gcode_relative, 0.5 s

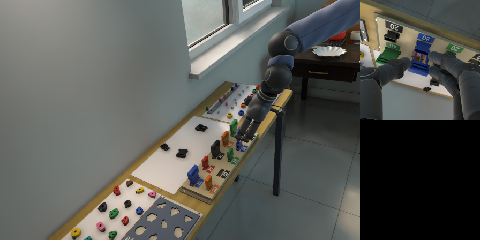R 630 -376 98, 46 -2 -89, -19 97 -12, 31, tips 0 -28 176, 15 24 178, -15 27 178. Base. Camera 304 387 691, 53 -66 -53, -83 -54 -16

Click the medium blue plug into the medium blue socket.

G91 G1 X2.2 Y-0.9 Z-0.4 A0.0 B0.0 C0.0 S15.7
